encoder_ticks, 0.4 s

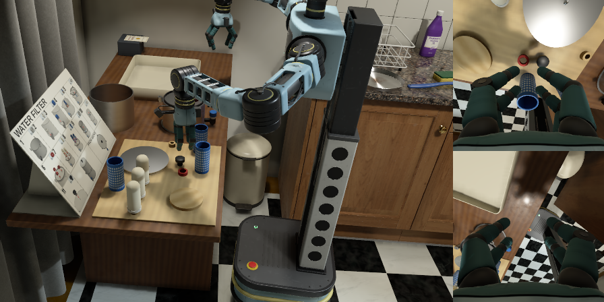R joints 87 78 -76 125 -83 100 19, 378 -295 1042, 0 1 -100, -87 -49 -1, 55, tips 18 -36 131, 19 36 131, -19 36 131, -19 -36 131. L joints 71 71 -80 117 -99 85 -24, 412 282 919, 0 -1 -100, 33 -94 1, 26, tips 18 21 131, 19 -21 131, -19 -21 131, -19 20 131. Torso joints 715. Base. Camera 192 1479 1681, 6 -84 -54, -99 -12 7
3043,2939,1188,3473,1100,3181,2259,55,18,-36,131,19,36,131,-19,36,131,-19,-36,131,2852,2851,1136,3384,920,3015,1777,26,18,21,131,19,-21,131,-19,-21,131,-19,20,131,715,0,0,2048

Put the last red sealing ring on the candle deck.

3043,2939,1189,3474,1099,3181,2259,56,18,-35,131,19,36,131,-19,36,131,-19,-36,131,2815,2857,1087,3354,870,2942,1760,26,18,21,131,19,-22,131,-19,-21,131,-19,21,131,715,0,0,2048
